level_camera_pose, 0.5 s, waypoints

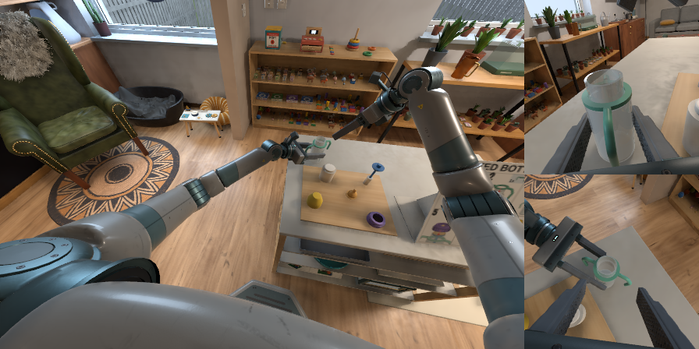R 313 423 558, -34 86 38, 75 0 67, 78. L 261 568 603, 87 34 35, 38 0 -93, 59. Base. Camera 622, 0 78 63, 100 0 0
R578606389466586538575500567078 L565642401587534535538500407059 B500500500

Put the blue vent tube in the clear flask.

R600605371496586550600500509078 L565642401587535535538500407049
